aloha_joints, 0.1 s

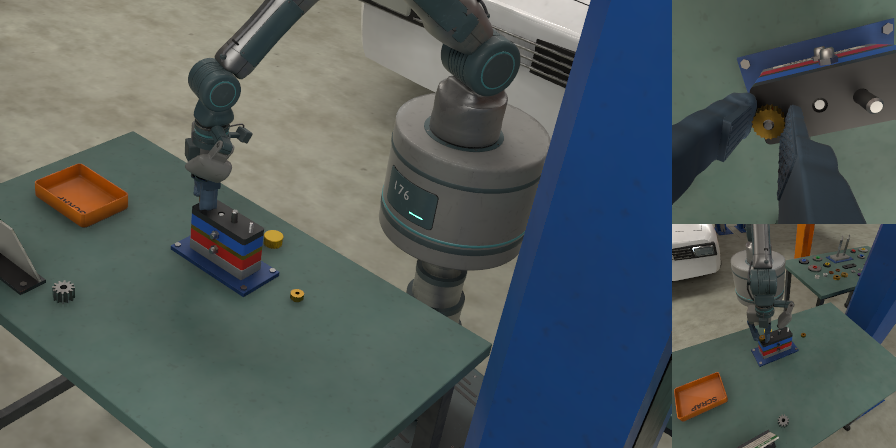R joints 10 43 94 0 43 9, 616 -103 120, 0 0 -100, 32 95 0, 24. Torso joints 244. Base. Camera 1520 1192 1170, -57 -60 -56, -77 63 12
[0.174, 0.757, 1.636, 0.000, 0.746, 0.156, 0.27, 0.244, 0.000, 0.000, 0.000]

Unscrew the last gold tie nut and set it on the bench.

[0.176, 0.747, 1.656, -0.001, 0.738, -0.334, 0.00, 0.244, 0.000, 0.000, 0.000]
